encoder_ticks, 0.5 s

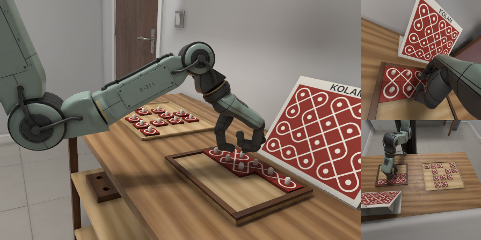R joints 26 11 108 -10 -82 16, 572 -263 50, 2 0 -100, 72 -70 2, 6, tips 23 38 129, 24 74 131, 8 52 87, -13 49 77. Torso joints 583. Base. Camera 13 -619 340, 66 68 -31, 73 -68 7
2348,2170,3280,1932,1112,2231,6,23,38,129,24,74,131,8,52,87,-13,49,77,583,0,0,2048

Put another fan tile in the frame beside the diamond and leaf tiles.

2241,2194,3277,2001,1096,2117,6,23,38,129,23,74,131,8,52,90,-13,48,79,583,0,0,2048
